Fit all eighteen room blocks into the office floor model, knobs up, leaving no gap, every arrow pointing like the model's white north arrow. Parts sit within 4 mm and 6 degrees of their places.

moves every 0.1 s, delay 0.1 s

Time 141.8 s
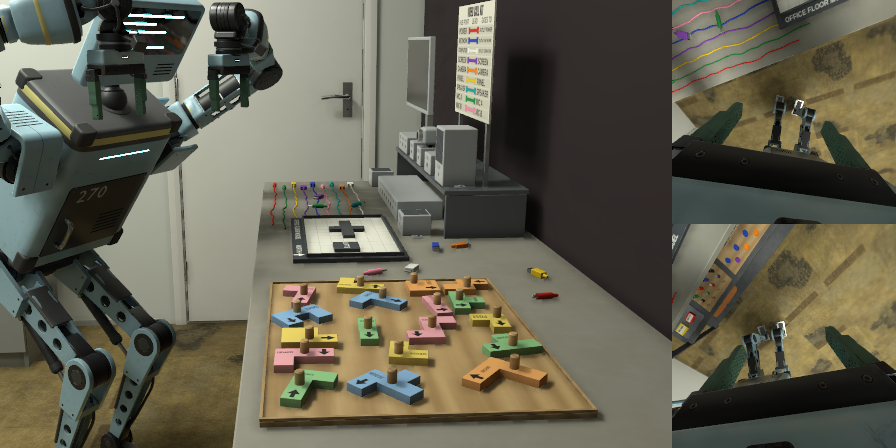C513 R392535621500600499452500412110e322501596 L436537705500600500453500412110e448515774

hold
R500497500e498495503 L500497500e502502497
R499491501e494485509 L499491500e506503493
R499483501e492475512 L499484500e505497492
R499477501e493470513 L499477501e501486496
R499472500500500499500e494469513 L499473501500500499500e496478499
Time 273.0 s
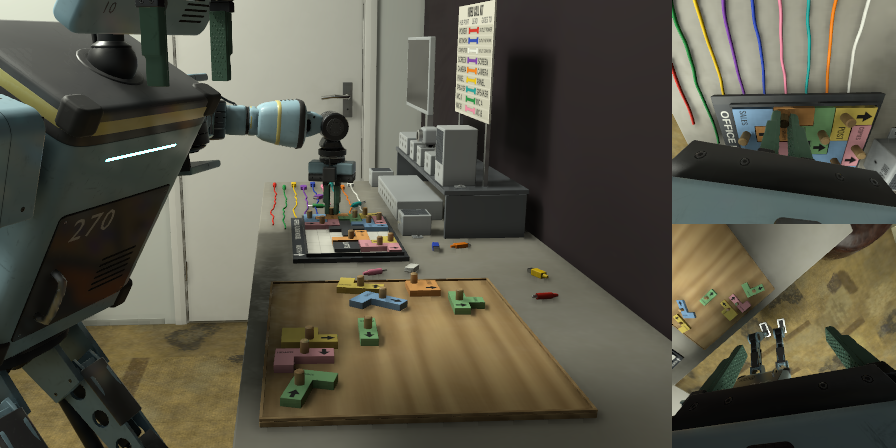C513 R464509444500600499463499407110e392467420 L498602693500600500599500483011e426540670

hold
L500500500500500500510
L500500500500500500507
hold
hold
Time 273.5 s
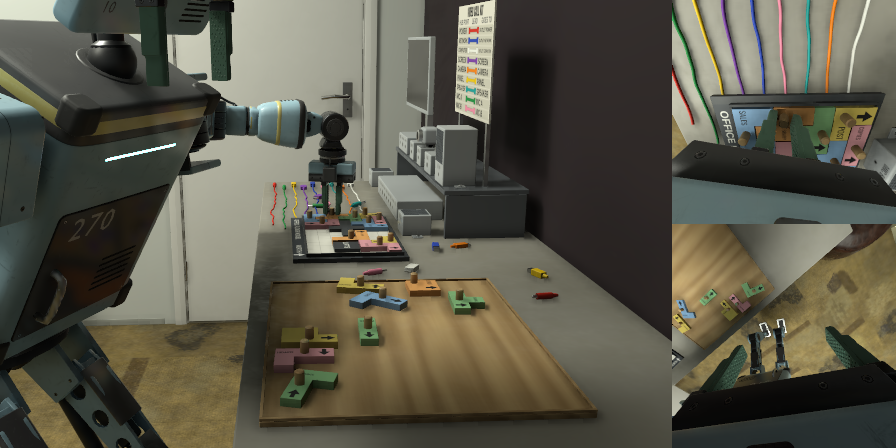C513 R464509444500600499463499407110e392467420 L499602693500600500599500483018e426540670

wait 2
L500491499
L500480498500500500511
L504472489500501500500
L508468476500503500500
L514468462500507500500
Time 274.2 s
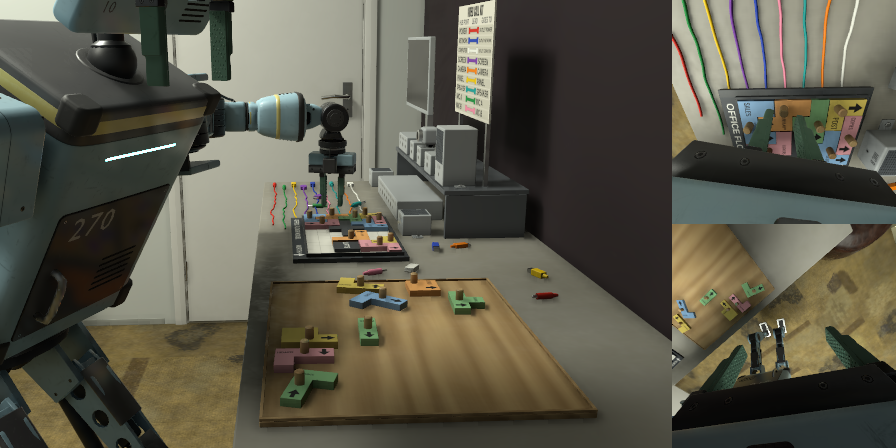C513 R464509444500600499463499407110e392467420 L499594691500600500599500483029e426539670

L517473453500512500500e512499500
L519483447500516500500e517502500
L520492445500518500500
L520497444499518501500
L519500443499518501500
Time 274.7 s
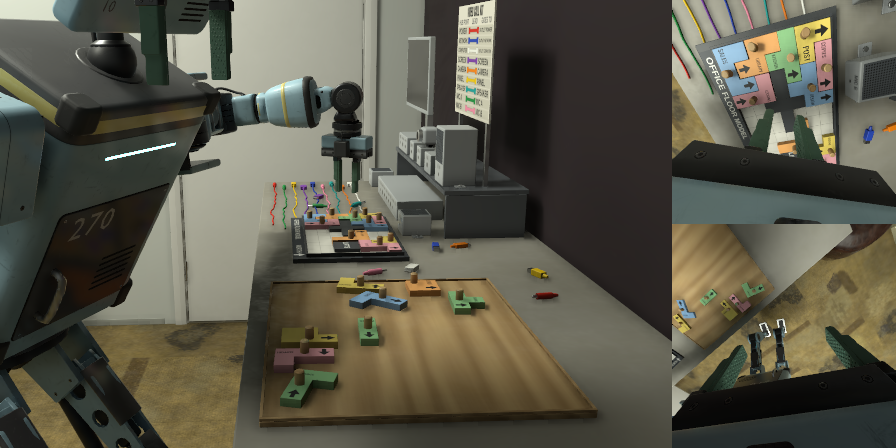C513 R464508444500600499463499407110e392467420 L509582666500600501592500460029e433537670

L520500442499519500500
L520500442500519500500
L520500443500519500500
L520501443499519500500
L520501443499519500500
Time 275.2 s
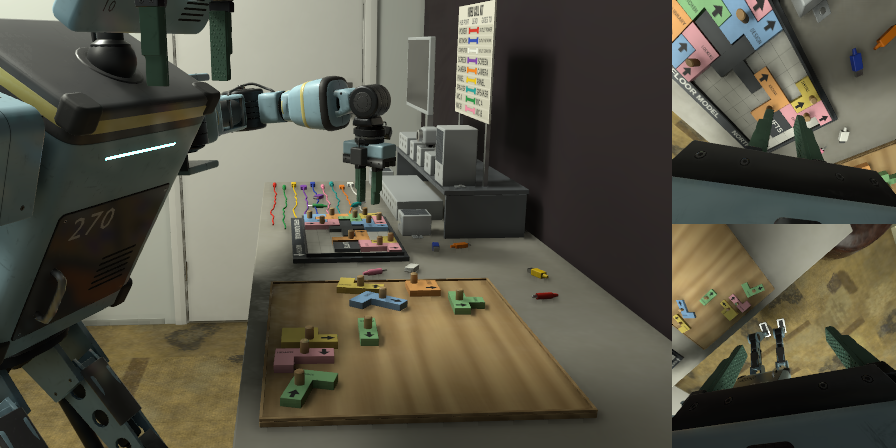C513 R464509444500600499463499407110e392467420 L520582636500600501572501431029e451535667

L520500442499519500500
L520500442500519500500
L520500443500519500500
L520500444499518500500e543495470
L520500443499518500500e541492467
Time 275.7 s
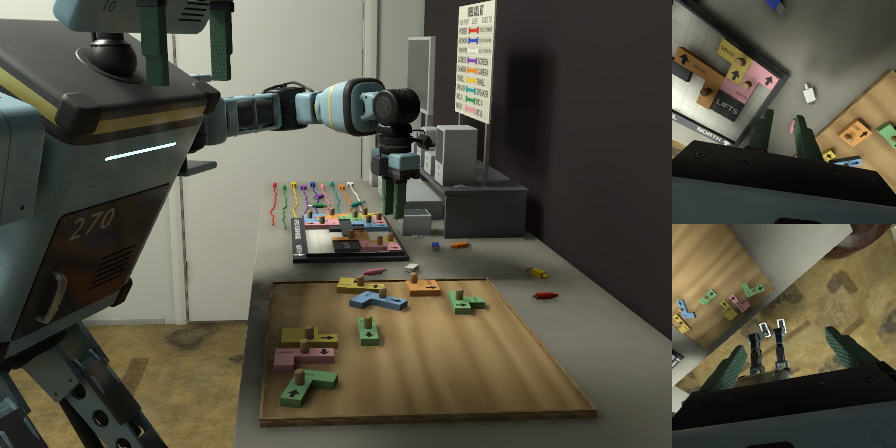C513 R464509444500600499463499407110e392467420 L532582605500600501543501410029e476533656

L520499443500519499500e540494461
L520500443500519499500e537498459
L520501442499519500500e535498455
L520502444499519500500e532498452
L520505444500519499500e528499450
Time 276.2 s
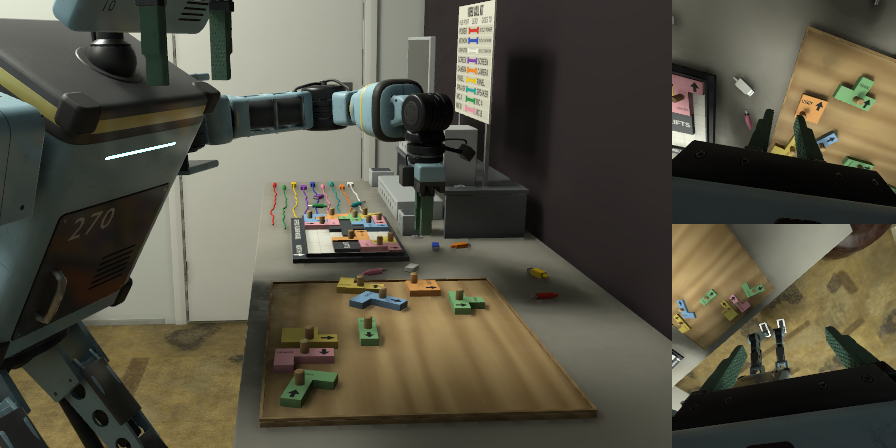C513 R464509444500600499463499407110e392467420 L543582574500600500509500400029e497531635

L519509446500518499500
L516516452499516500500
L513521462499514500500
L509521475500509499500
L506517485500504499500
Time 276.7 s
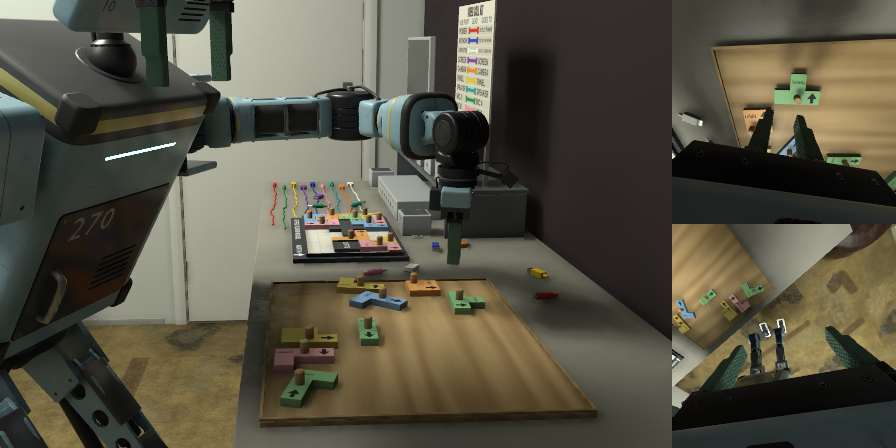C513 R465509444500600499463499407110e392467420 L553589547500600500478500403029e509533610

L503510494
hold
L500501500500500500500
L500500500
hold
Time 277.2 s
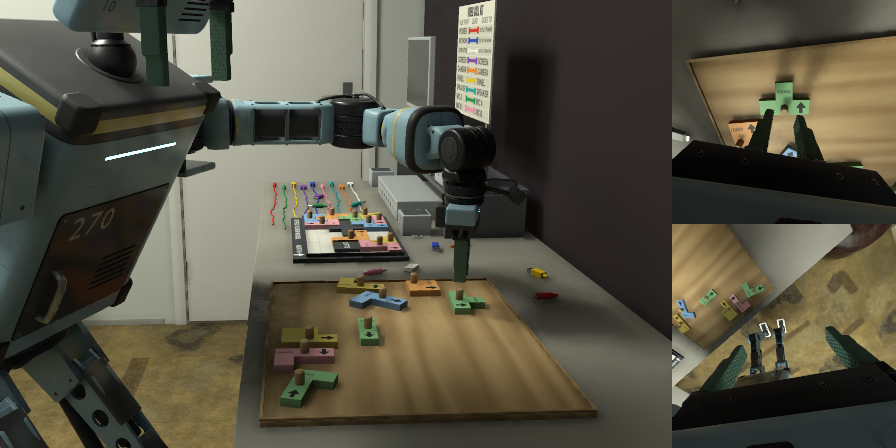C513 R464509444500600499463499407110e392467420 L555593543500600500474500403029e510535606

hold
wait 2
L500507500
L500513499
L499518500
L500518500
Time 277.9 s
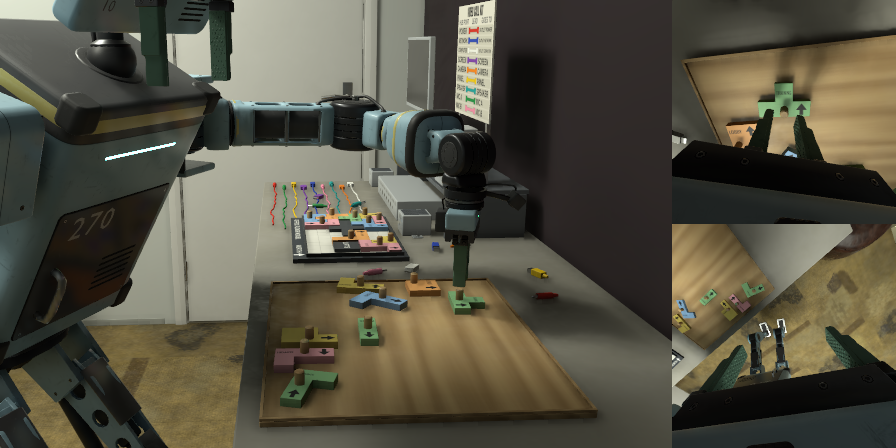C513 R464509444500600499463499407110e392467420 L555596543500600500474500403029e510537605

L500514500
L500508499
L500503500
hold
L500500500500500500470
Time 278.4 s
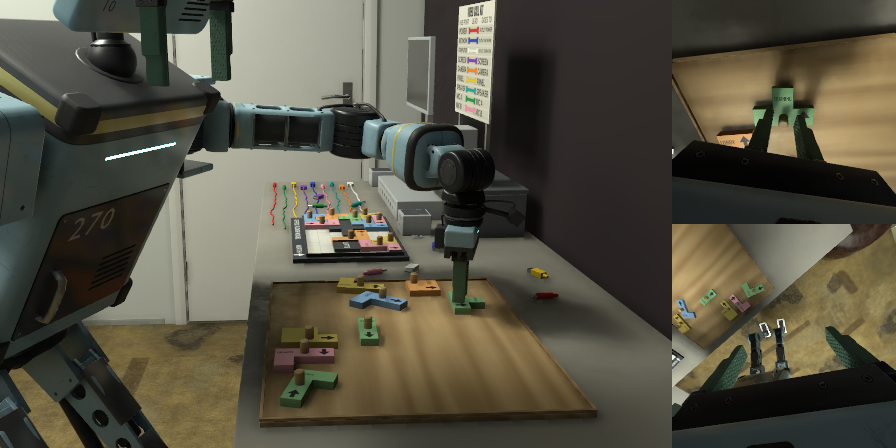C513 R464509444500600499463499407110e392467420 L555602543500600500474500403029e510540605

hold
L500500500
hold
hold
hold
L500490500e501492500
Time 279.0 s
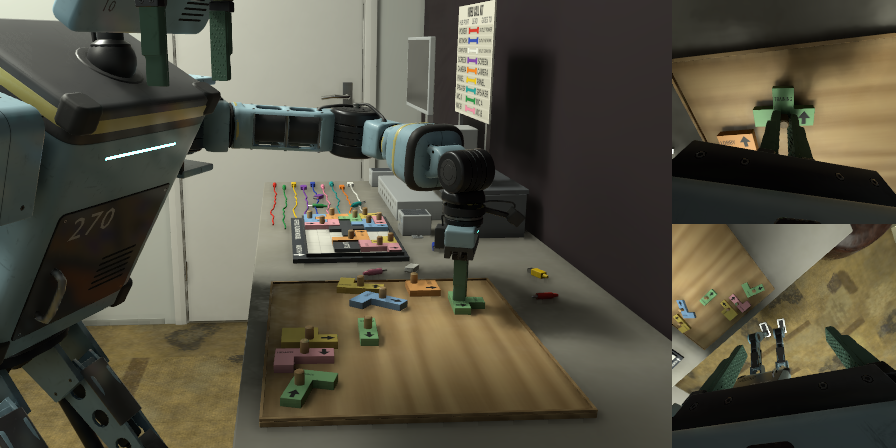C513 R464509444500600499463499407110e392467420 L555602543500600500474500403011e510540605

L500479502e500487503
L497469510e497485513
L494466522e495485522
L490468536500499500500e490486535
L487472547e483489546
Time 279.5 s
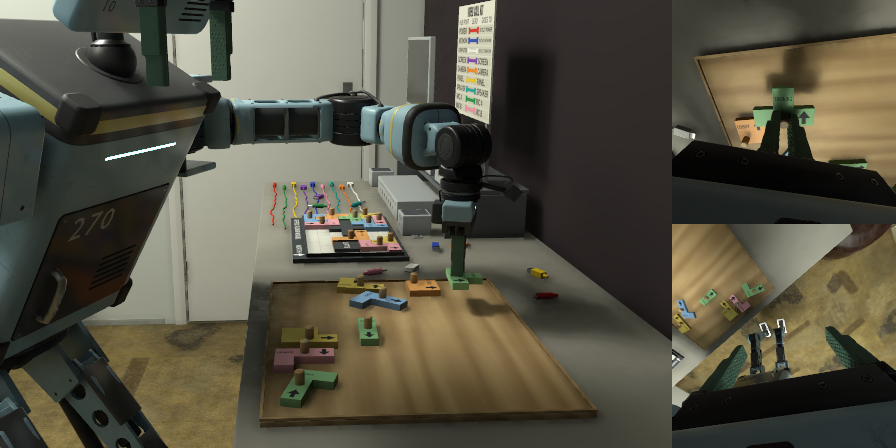C513 R464509444500600499463500407110e392467420 L553591548500600500474500403011e509534610

L484481555500499501500e478493550
L483491558500499501500
L483498559500498501500
L484499558
L483500559501499500500
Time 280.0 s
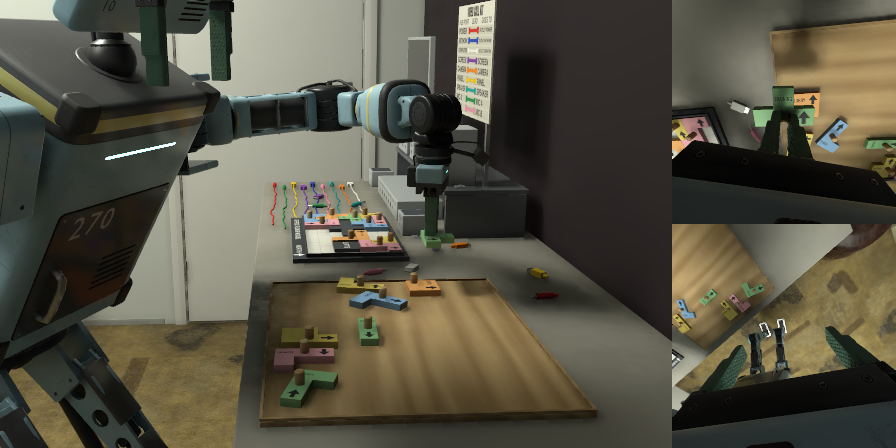C513 R464509444500600499463500407110e392467420 L545582576500600500476500403011e496531636

L483500559501499500500
L484500559
L484500558500499501500
L483500559500498500500
L483500558
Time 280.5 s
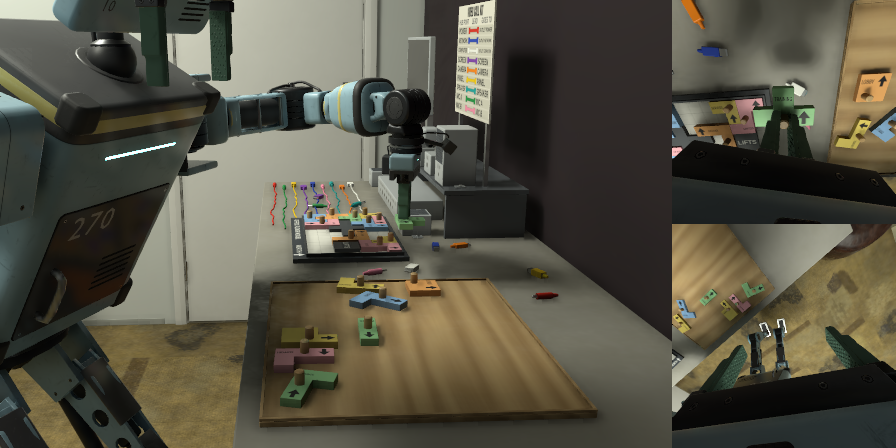C513 R464509444500600500463500407110e392467420 L535582608500600500478500402011e475533656

L484502558501499500500
L485505557501498501500e463504517
L486512550e469506513
L489518539500499500500e475505509
L493520525e484502506
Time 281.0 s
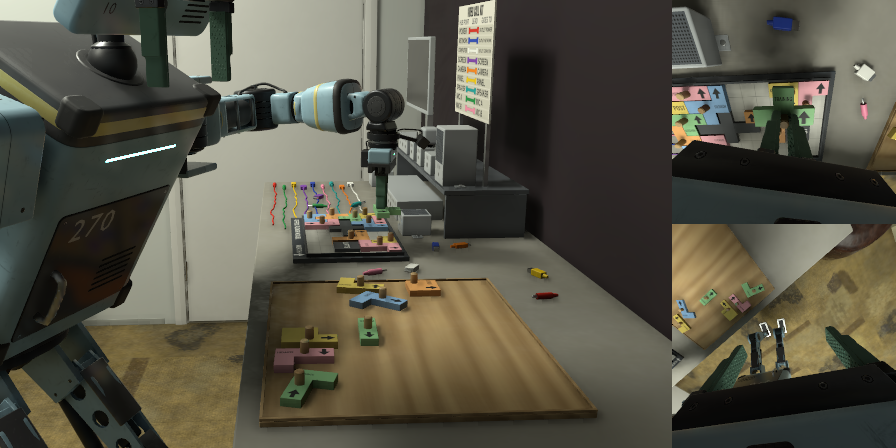C513 R464509444500600500463500407110e392468420 L525585638500600500481500402011e455535666

L496518513500499500500e492500503
L499511506e497501502
L500504502
hold
hold
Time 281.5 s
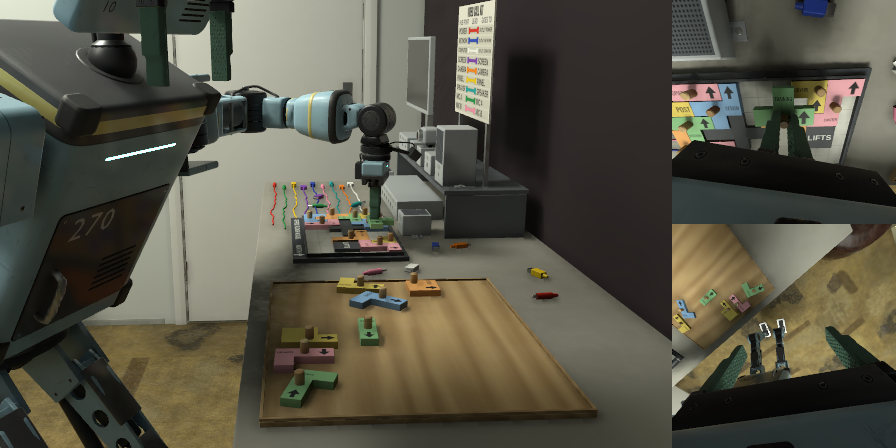C513 R465509444500600499463499407110e392467420 L523592646500600500482500402011e450536668

hold
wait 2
L500505501500500499500
L500510502
L500513502
L500513501
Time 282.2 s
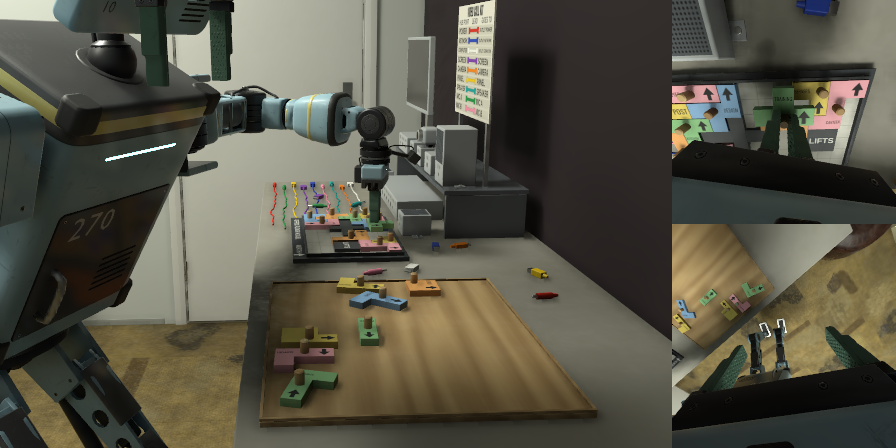C513 R464509444500600499463499407110e392467420 L523595646501600500482500402011e449536668

L500511500
L500508499
L500507500
L500506500
L500505500
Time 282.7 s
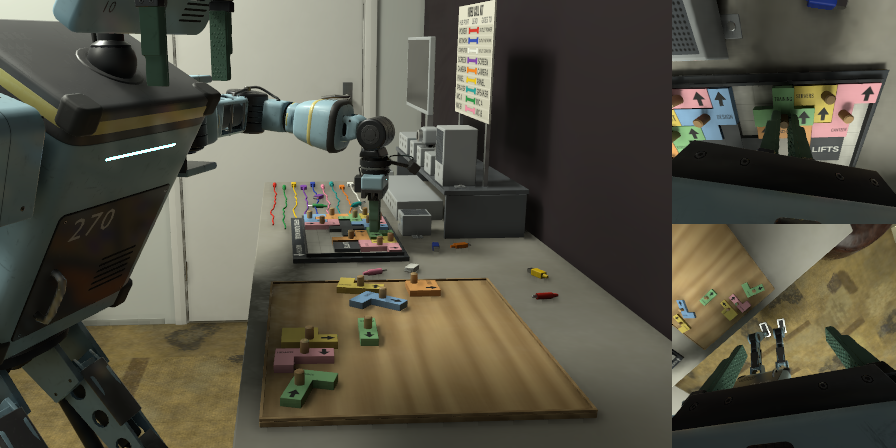C513 R464509444500600499463499407110e392467420 L523600646501600500482500402011e450536668

L500504500500499500500
hold
L500501500
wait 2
L500500500500500500510
L500500500500500500507
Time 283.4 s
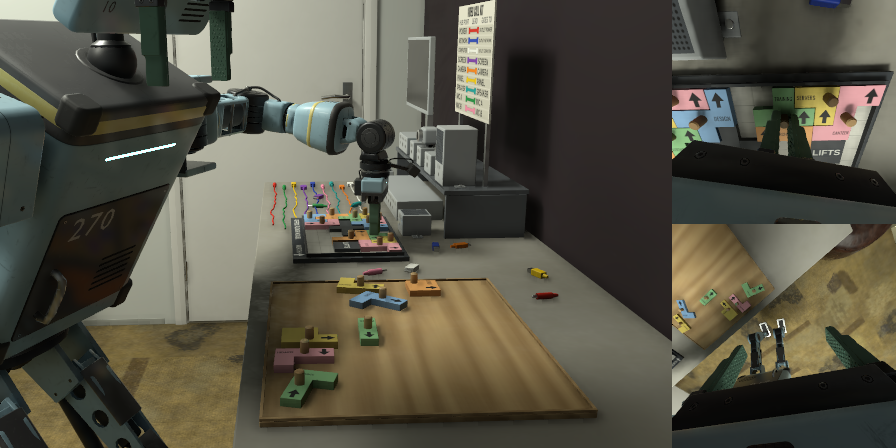C513 R464509444500600499463499407110e392467420 L523602646501600500483500401011e450536668

hold
hold
hold
hold
L500491500
L500480498500500500511
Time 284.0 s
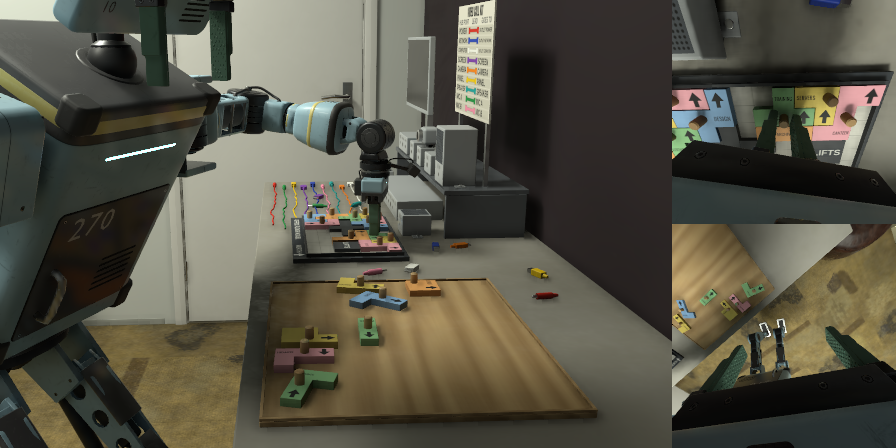C513 R464509444500600499463499407110e392467420 L523601646501600500483500401018e450536668

L502471487
L504468474
L507469461500501500500
L508473450
L509483444
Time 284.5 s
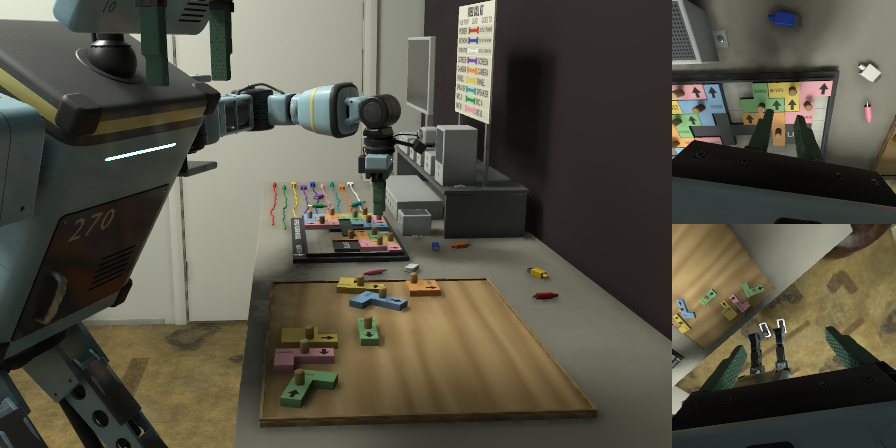C513 R464509444500600499463499407110e392467420 L526586633501600500482500402029e454535666

L509492441
L509498439
L509499439500501500500e541496476
L509500440e541494473
L510501440
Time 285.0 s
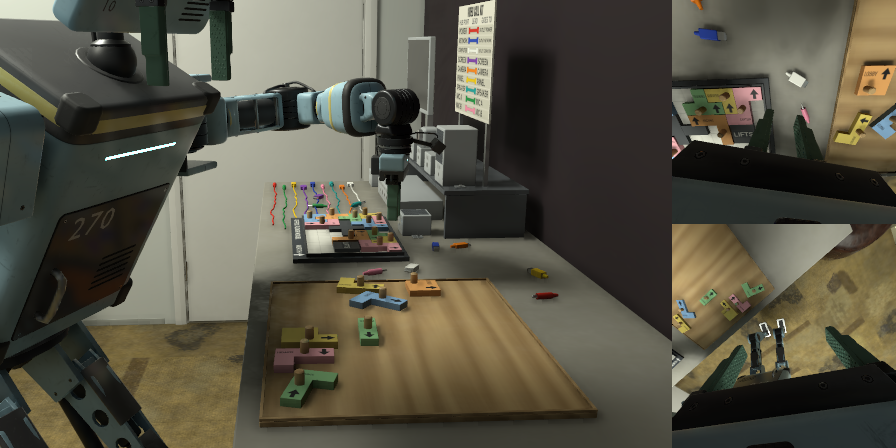C513 R464509444500600499463499407110e392467420 L531582601501600501481501402029e475533657

L510505441
L509510443499501501500
L507517450
L506521459e522503471
L504520472
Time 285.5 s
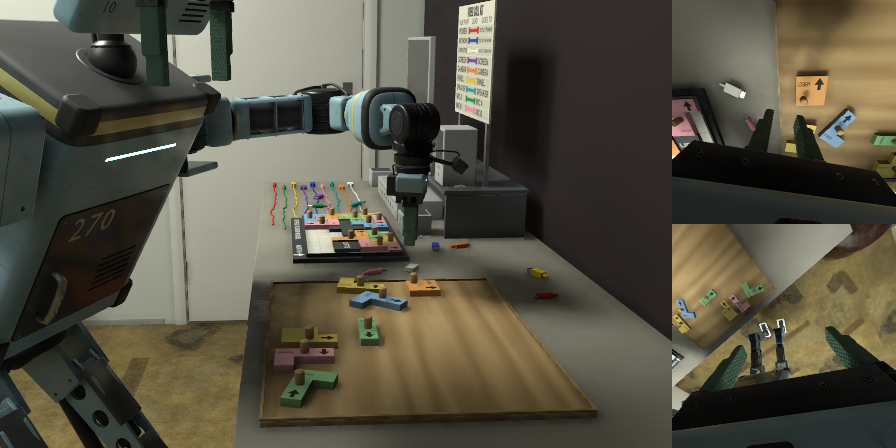C513 R465509444500600499463499407110e392467420 L536588572500600500480500402029e495533638

L503517484
L501511493
hold
hold
hold
L500500501500501500500
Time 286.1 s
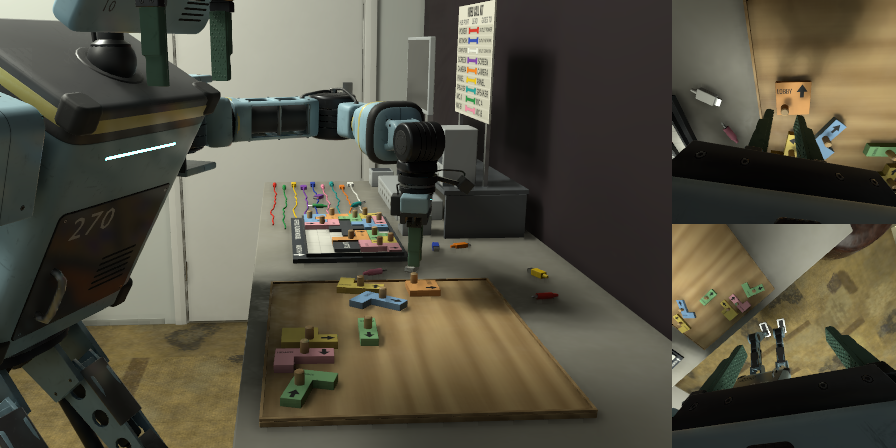C513 R464509444500600499463499407110e392467420 L538594565500600500481500402029e500534632

hold
L500500500
hold
hold
L500506499
L500513498
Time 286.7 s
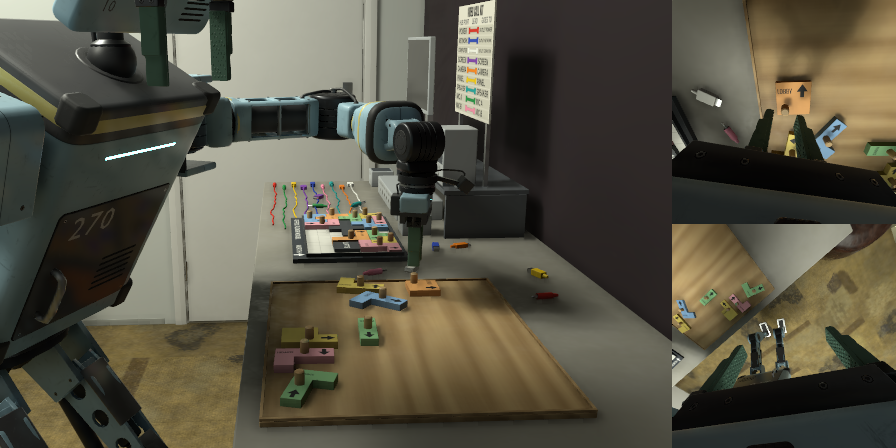C513 R464509444500600499463499407110e392467420 L538594565500600500480500402029e499534632

L500518499
L499519500
L500514500
L500508500
hold
